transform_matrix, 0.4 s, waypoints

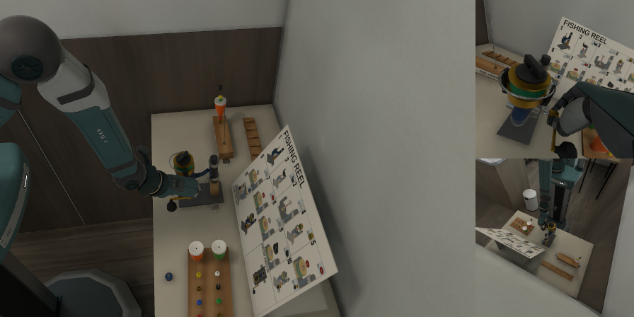R 513 150 101, 2 31 -95, 99 -15 -2, 0, tips 14 43 122, 15 68 125, 7 45 63. Base. Camera 556 -442 973, 11 63 -77, 99 -12 4
matrix: 0.147 0.989 0.023 0.513 0.938 -0.147 0.313 0.150 0.313 -0.024 -0.949 0.101; gripper: 0.000; thumb: 0.014 0.043 0.122; index: 0.015 0.068 0.125; middle: 0.007 0.045 0.063
base: 0.000 0.000 0.000

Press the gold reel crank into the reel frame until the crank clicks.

matrix: 0.103 0.993 0.062 0.510 0.942 -0.117 0.316 0.153 0.321 0.026 -0.947 0.101; thumb: 0.020 0.080 0.096; index: 0.028 0.011 0.084
